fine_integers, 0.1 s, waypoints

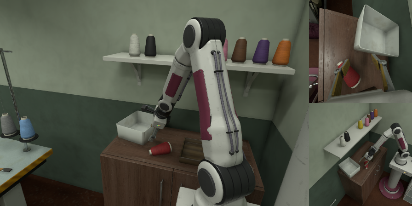R 349 -413 911, 36 -41 -84, 14 -87 48, 80. Camera 102 445 1424, 25 -90 -36, -96 -28 3
34861,-41331,91062,26164,3057,4387,8042

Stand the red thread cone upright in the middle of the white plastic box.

34592,-41098,91167,26146,4499,2392,8040
